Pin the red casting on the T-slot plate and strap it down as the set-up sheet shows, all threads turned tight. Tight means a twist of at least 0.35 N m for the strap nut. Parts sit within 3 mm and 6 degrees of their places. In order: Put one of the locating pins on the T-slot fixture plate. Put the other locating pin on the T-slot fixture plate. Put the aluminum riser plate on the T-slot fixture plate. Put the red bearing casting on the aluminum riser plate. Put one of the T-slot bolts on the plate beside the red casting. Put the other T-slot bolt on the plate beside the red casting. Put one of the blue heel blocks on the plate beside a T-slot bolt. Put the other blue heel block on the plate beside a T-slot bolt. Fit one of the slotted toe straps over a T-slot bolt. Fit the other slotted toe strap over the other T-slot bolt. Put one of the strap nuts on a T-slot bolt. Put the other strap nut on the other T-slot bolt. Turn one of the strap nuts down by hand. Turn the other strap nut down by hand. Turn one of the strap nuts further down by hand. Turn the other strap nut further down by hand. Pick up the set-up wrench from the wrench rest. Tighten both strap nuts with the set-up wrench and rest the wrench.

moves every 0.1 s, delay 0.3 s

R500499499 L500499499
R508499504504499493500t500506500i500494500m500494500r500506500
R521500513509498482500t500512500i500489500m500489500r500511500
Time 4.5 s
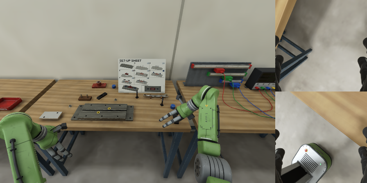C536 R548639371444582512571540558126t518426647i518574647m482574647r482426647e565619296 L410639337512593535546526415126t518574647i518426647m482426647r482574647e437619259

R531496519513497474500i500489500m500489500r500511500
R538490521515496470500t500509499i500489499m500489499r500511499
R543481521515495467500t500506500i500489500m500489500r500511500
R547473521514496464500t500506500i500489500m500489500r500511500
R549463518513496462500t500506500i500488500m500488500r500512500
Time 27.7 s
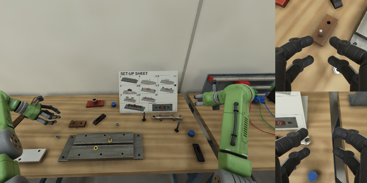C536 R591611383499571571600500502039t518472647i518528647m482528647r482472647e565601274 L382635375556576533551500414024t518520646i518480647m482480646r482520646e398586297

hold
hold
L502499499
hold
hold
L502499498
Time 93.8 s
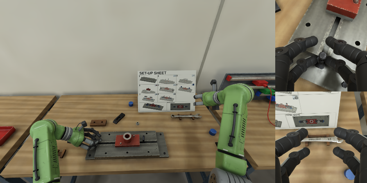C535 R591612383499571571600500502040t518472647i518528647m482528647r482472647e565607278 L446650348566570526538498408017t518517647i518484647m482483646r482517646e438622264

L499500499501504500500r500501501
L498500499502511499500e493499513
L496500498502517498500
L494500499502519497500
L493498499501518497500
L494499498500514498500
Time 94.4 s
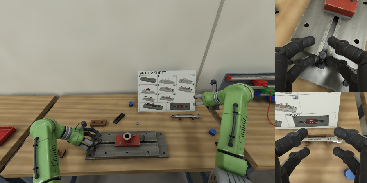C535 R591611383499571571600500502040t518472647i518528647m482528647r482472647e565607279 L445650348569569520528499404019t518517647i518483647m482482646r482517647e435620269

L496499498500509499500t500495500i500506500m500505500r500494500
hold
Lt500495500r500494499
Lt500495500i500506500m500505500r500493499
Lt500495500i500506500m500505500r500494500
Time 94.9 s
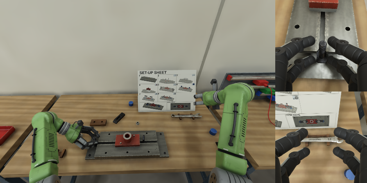C536 R591611383499571571600500502040t518472647i518528647m482528647r482472647e566607278 L443650347575566502502500400012t518514647i518486647m482485647r482514647e431612277

Lt500495500i500506500m500505500r500495500
Lt500495500i500505500m500505500r500495500
L500499499t500496500m500505500
L502499499t500498499i500504498m500502499r500497499
Re500501501 L506499499t500495497i500508496m500506497r500493497e503497500
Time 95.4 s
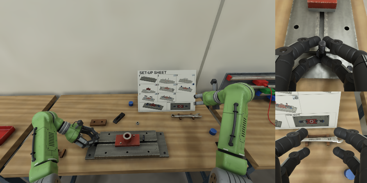C536 R591611383499571571600500502040t518472647i518528647m482528647r482472647e566607278 L443650347575566502503500400000t518508647i518493647m482491647r482507647e431613277

L509499499e504498499
Re500501501 L510499499t500495498m500506498e504498499
L513499500t500494498i500510497m500508498r500491497
L518500500t500492497i500512495m500510496r500489495
L522499500i500513495r500488495
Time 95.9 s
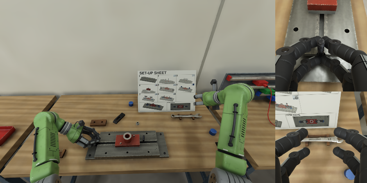C535 R591612383499571571600500502040t518472647i518528647m482528647r482472647e566608278 L446650347575566502503500400000t518506647i518494647m482493646r482506647e432612276

L525500499m500510495
L525500500i500511495m500508496r500490495
L523500500t500495498i500507497m500505498r500493497
L520500500r500494497
L514500499t500494498i500508497r500493497
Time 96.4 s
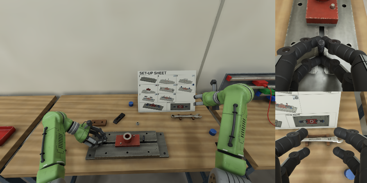C535 R591612383499571571600500502040t518472647i518528647m482528647r482472647e566608278 L456650347575567502503500400000t518506647i518495647m482494646r482505647e437615274

L508500499t500496498i500506497m500504498r500494497
Lt500502499i500499498m500498499r500501499
L501500499t500509499i500491499m500491500r500509500
Lt500511499i500488499m500489500r500512500
Lt500509500m500489501r500512500
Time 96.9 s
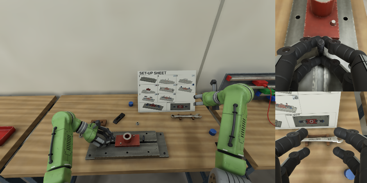C535 R591612383499571571600500502040t518472647i518528647m482528647r482472647e566608278 L464650347575567502503500400000t518506647i518494647m482494646r482506647e440616273

Lm500491501r500511501
Lm500493501r500508501
Lr500506501
Lm500496501
hold
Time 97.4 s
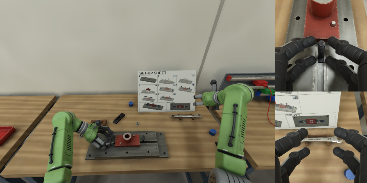C535 R591612383499571571600500502040t518472647i518528647m482528647r482472647e566608278 L464650347575566502503500400019t518518646i518482646m482482646r482518646e440616272

Lm500498501r500502501
Lr500501501
Lm500499501r500500501
R504506493497498495500t500501500i500499500m500499500r500501500 L500493499
R512519482491495486500 L500480499r500500501
R520531471487492478500 L500469499m500502500r500498500
R524537464485488475500 L500466499
R526540461484486475500e498510492 L495467501500497503500t500506500i500494500m500496499r500504499e498490504
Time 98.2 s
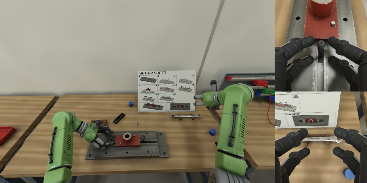C536 R592614381501573568600494504039t518473647i518528647m482528647r482472647e565609277 L464648347575566502503500400020t518518646i518482646m482479647r482521647e440614272

R526541462485486478500e498506492 L486470506500490508500t500510500i500490500m500491499r500508499e498498503
R522537467489487483500e497504489 L478475511500482512500e498503501
R516529475493490488500 L472481514500477514500
R510519483496494493500 L469487515501473514500
R504508492498497497500 L467488516502471512500r500501500
